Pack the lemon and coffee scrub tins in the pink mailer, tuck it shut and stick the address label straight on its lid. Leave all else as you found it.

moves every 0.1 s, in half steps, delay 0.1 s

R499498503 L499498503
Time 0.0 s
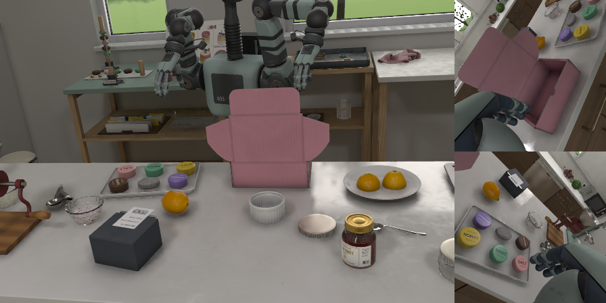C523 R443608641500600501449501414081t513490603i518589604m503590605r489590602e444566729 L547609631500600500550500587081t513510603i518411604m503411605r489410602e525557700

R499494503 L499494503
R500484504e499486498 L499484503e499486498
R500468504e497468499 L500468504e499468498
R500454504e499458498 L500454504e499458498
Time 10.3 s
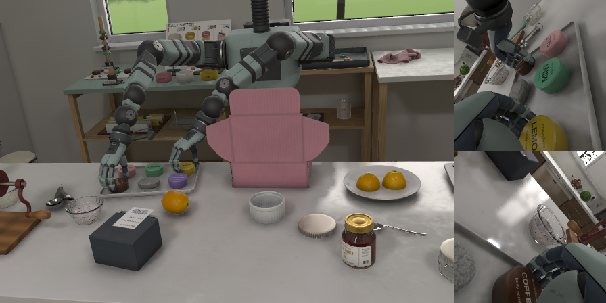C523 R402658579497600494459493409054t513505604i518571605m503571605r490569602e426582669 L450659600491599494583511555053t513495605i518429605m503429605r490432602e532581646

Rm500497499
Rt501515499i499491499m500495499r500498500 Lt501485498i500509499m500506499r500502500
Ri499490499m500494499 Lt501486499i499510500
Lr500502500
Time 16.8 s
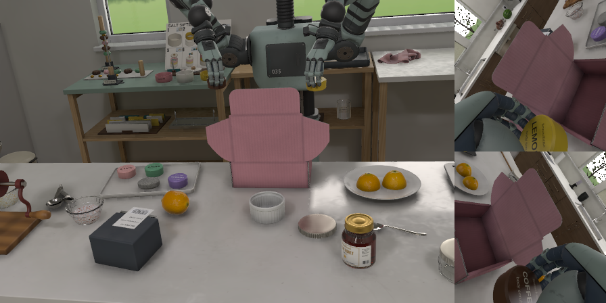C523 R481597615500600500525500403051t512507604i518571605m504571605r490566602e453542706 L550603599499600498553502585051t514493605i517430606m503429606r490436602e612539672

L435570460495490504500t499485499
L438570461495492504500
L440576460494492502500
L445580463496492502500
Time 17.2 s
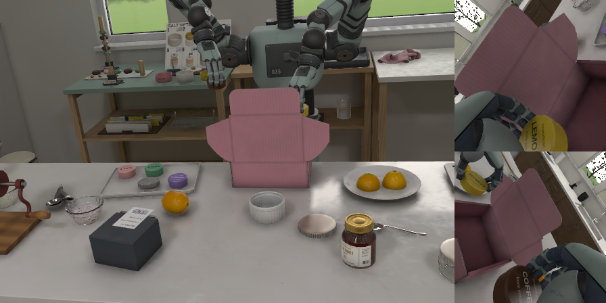C523 R481596615500600500525500403051t512507604i518571605m504571605r490566602e453542707 L536619589497600494548506588051t513493605i517430606m503429606r489436602e597547661

L462582473
L480582483498498501500
L495582489
L501582493e490556467
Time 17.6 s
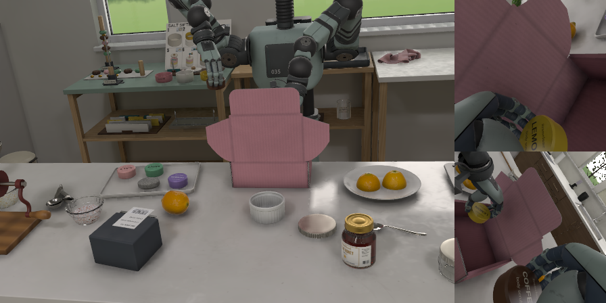C523 R480597615501600500525500403051t512507604i518571605m504571605r490566602e453542707 L526637582497600493544508589051t513493605i517430606m503429606r489436602e586558652

L502580495
L502574495
L501558497
L502540499
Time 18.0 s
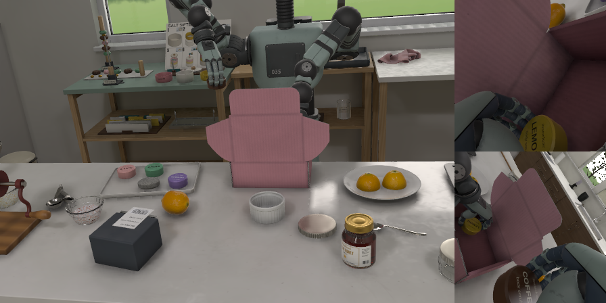C523 R481596615500600500525500403051t512507604i518571605m504571605r490566602e453542707 L526654581497600492545508589051t513493605i517430606m503429606r489436602e584569646

L503520503
hold
hold
hold
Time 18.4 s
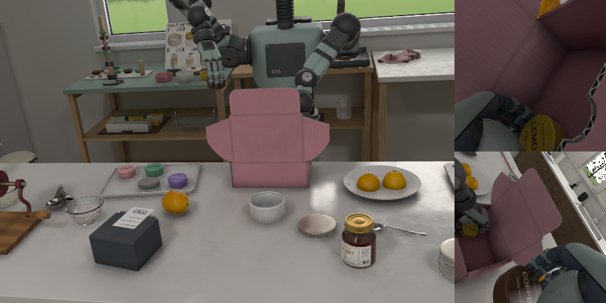C523 R481596615500600500525500403051t512507604i518571605m504571605r490566602e453542707 L526659581496600491545509589051t513493605i517430606m503429606r489436602e583572645

L502504504t501488499i500507499m500504499
Lt500496500i500502500m500501500r500501500
Lt500501500i500499500m500499500r500499500
hold
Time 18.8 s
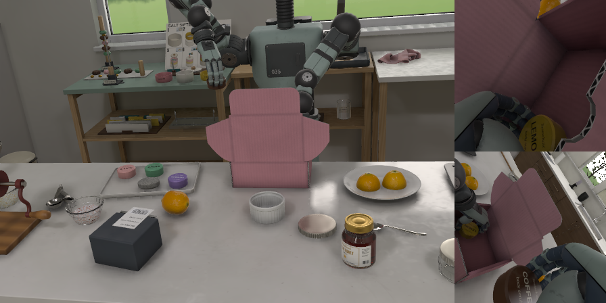C523 R481596615500600500525500403051t512507604i518571605m504571605r490566602e453542707 L526659580496600491544509589052t513494605i518430605m503429605r489436602e583572645

Li500499500m500499500r500498500
Lt500501500i500499500m500499500
Rt502515499 Lt500503500i500497500m500497500r500497500
Lt500506500i500493500m500492500r500492500
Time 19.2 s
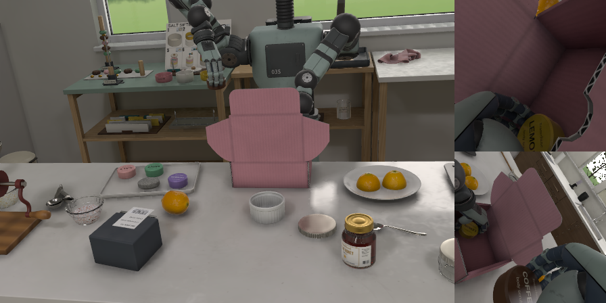C523 R480597615500600500525500403051t512507604i518571605m504571605r490566602e453542707 L526660581497600492545509589056t513496605i518428605m503427605r489434602e583572645

Lt500504500m500494500r500489500
Lm500497500r500490500
L503490501i500499500
L502456504
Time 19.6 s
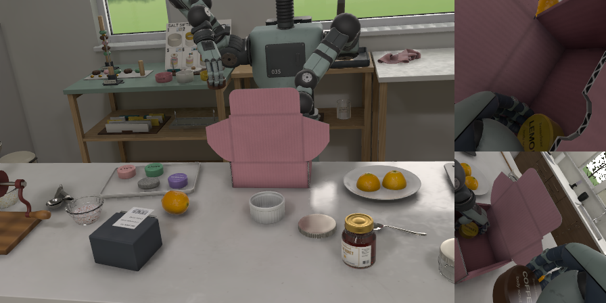C523 R480596615500600500525500403051t513507604i518571605m504571605r490566602e453542707 L526660581497600492545509589066t513500605i518421605m503421606r489422602e583572645

L501420508
L503400512
R506502499 L506402515498500501500
R527526476498504501500 L515420524495502504500
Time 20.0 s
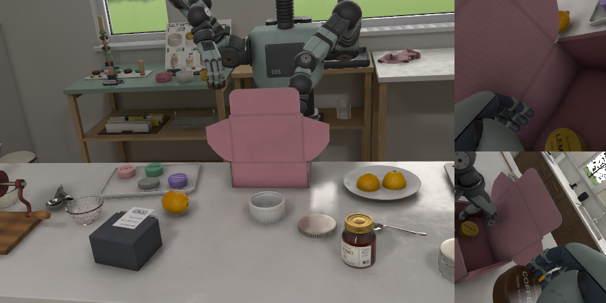C523 R481597615500600500525500403051t513507604i518571605m504571605r490566602e453542707 L526643582496600492544509589066t513500605i518421605m503421606r489421602e585563649

R548554449497510499500t500515499 L527444534488506507500
R560568436496512500500 L539478540481510510500
R561568433496512500500 L546504546475512513500
R560566437496512500500 L547520554472512516500e581506500
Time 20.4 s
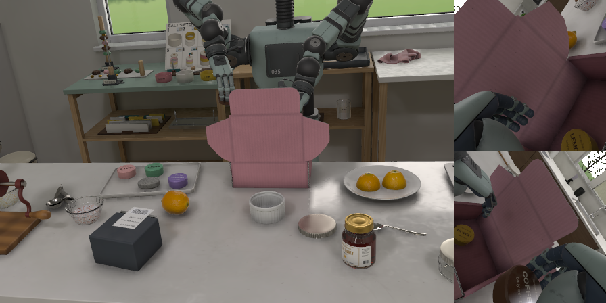C523 R490608604501600498518498402051t513507604i518571605m504571605r490566602e458544696 L532635589490598481548521585066t513500605i518421605m503421606r489421602e595553654

R557566441496512500500 L542522554474512515500e578518495
R554570442496512500500 L528514536484506509500
R548574445496512500500 L511504515
R532580458
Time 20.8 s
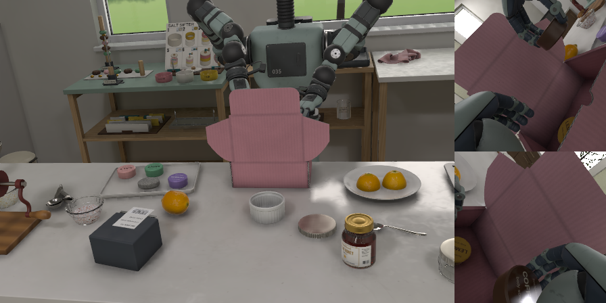C523 R502624591500600496509496401051t513507604i518571605m504571605r490566602e470551680 L539638597480593468551538578066t513500605i518421605m503421606r489421602e609555655

R516584471497504499500
R504584485
R499584494498500501500
R498580496
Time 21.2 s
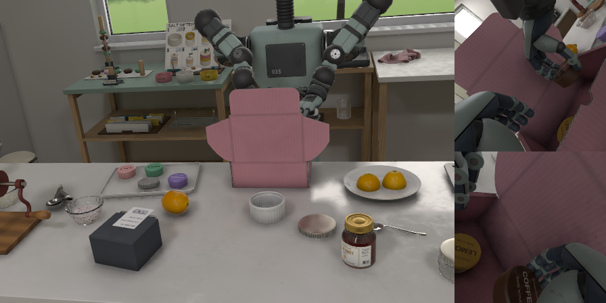C523 R506642584501600495506495400051t513507604i518571605m504571605r490566602e476562670 L539638597480593468551537578066t513500605i518421605m503421606r489421602e609555655

R498574496
R497560499
R498542501
R499520503
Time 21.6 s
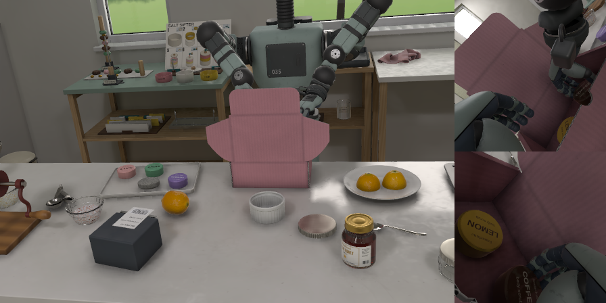C523 R506657583500600495507495400051t513507604i518571605m504571605r490566602e477571665 L539638597480593469551537578066t513500605i518421605m503421606r489421602e609555655

hold
hold
hold
hold
hold
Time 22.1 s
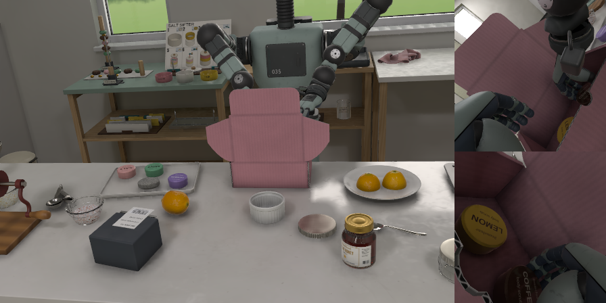C523 R506658583500600494507494400051t513507604i518571605m504571605r490566602e477572664 L539638597480593469551537578066t513500605i518421605m503421606r489421602e609555655

Rt500507500i500496500m500498500
Rt500499500i500499500m500499500
Ri500501500m500501500r500501500
hold
R499500503t501500500i500501500m500501500r500502500
Rt500499500i500501500m500502500r500502500
Rt500495500i500505500m500506500r500506500
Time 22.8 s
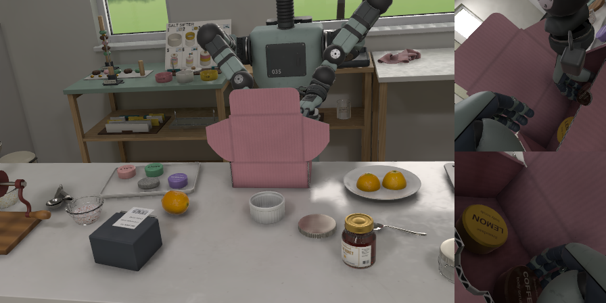C523 R506659583500600495507495400055t513505604i518572605m503573605r490567602e477573664 L539638597480593469551537578066t513500605i518421605m503421606r489421602e609555655

Rt500494500i500507500m500506500r500510500
Rt500496500i500505500r500510500
Rr500507500
R500474504e495494504
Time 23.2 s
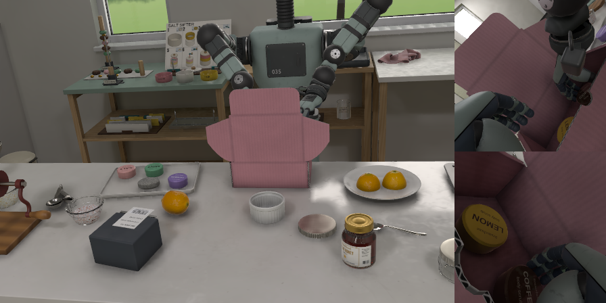C523 R506659583500600495507495400066t513499604i518579605m503578605r490577602e477573664 L539638597480593469551537578066t513500605i518421605m503421606r489421602e609555655

R501434506t500501500e494468516
R501404508e497452523
R503394512
R502394510500502500500
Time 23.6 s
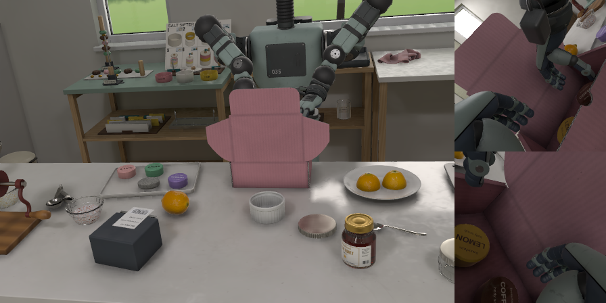C523 R506644584500600494507494400066t513500604i518579605m503579605r490579602e475566668 L539638597480593469551537578066t513500605i518421605m503421606r489421602e609555655

R501394508498504501500
R502396506494508501500
R503396503489514500500
R503418503489514500500
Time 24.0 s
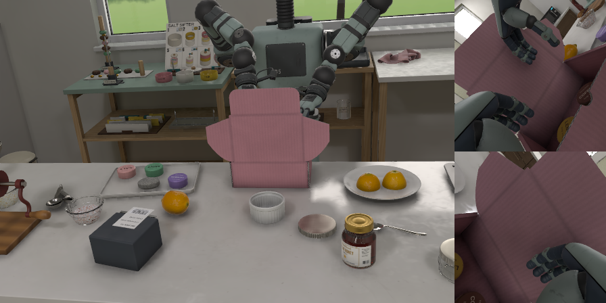C523 R506622585500600491502491400066t513500604i518579605m503579605r490579602e477555675 L539638597480593469551537578066t513500605i518421605m503421606r489421602e609555655

R502460504
hold
hold
hold
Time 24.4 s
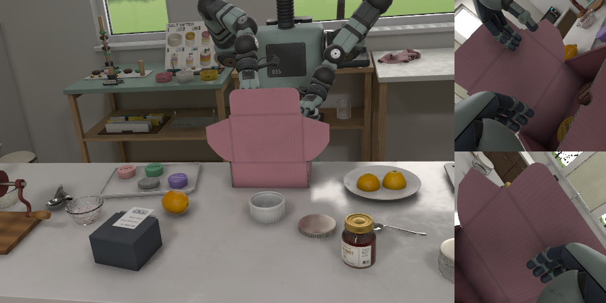C523 R507614585499599488497488401066t513500604i518579605m503579605r490579602e479550678 L539638597480593469551537578066t513500605i518421605m503421606r489421602e609555655

hold
R500498504
R498498505
hold
